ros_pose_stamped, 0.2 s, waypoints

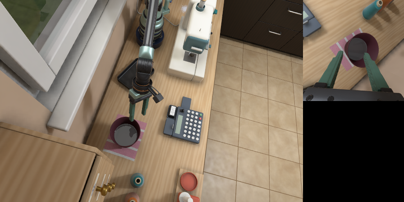R 465 -355 206, 34 -26 -91, 5 -96 29, 50. Camera 652 -491 908, -28 28 -92, 51 85 11
pose: {position: {x: 0.4652, y: -0.3545, z: 0.2057}, orientation: {x: 0.975, y: 0.049, z: 0.165, w: 0.139}}
gripper: {position: 0.0505}

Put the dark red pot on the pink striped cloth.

pose: {position: {x: 0.4653, y: -0.3543, z: 0.2137}, orientation: {x: 0.973, y: 0.049, z: 0.173, w: 0.147}}
gripper: {position: 0.0512}
